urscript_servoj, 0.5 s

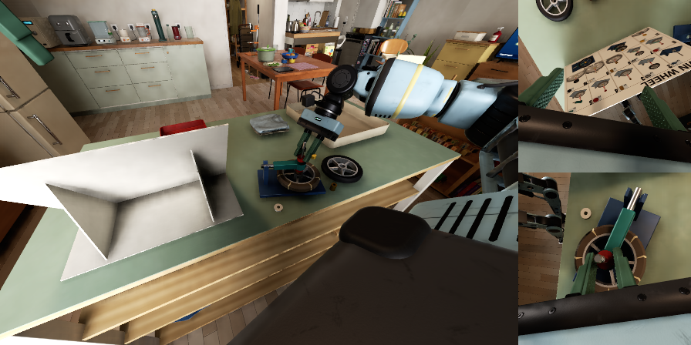R joints -25 102 57 98 128 -82 101, 456 -394 116, -4 54 -84, 100 7 0, 25. L joints 157 -1 -102 25 -56 100 -19, 638 63 390, 18 -22 -96, -77 -64 0, 110. Torso joints 344. Base. Camera 202 -49 430, 59 -43 -68, -59 -81 0
servoj([-0.4400, 1.7806, 0.9969, 1.7095, 2.2399, -1.4241, 1.7693]) # right
rq_move(198) # right
servoj([2.7322, -0.0175, -1.7873, 0.4425, -0.9823, 1.7514, -0.3323]) # left
rq_move(0) # left
set_torso([0.344])
set_base([0.000, 0.000, 0.0000])

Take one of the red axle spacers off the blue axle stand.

servoj([-0.3053, 1.8184, 1.0390, 1.6601, 2.2991, -1.5728, 1.8495]) # right
rq_move(255) # right
